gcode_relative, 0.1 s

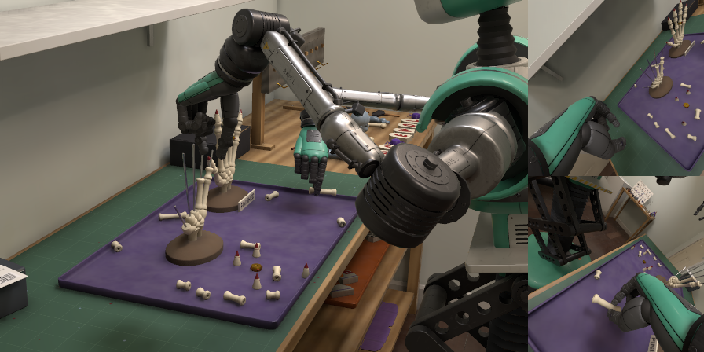R 443 -264 63, 2 0 -100, -29 96 0, 0, tips 15 36 124, 16 57 126, 6 44 65, -10 41 57, -21 41 52. L 460 300 304, 0 -1 -100, -94 33 0, 10, tips 15 -29 125, 15 -65 126, 6 -43 74, -10 -41 66, -22 -39 60. Base. Camera -6 1385 644, 31 -90 -31, -94 -34 3

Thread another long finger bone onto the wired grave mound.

T1 G91 G1 X4.9 Y17.9 Z15.6 A0.0 B-3.0 C-1.7 S0.1
T2 G91 G1 X0.0 Y0.0 Z0.0 A0.0 B0.0 C0.0 S10.6
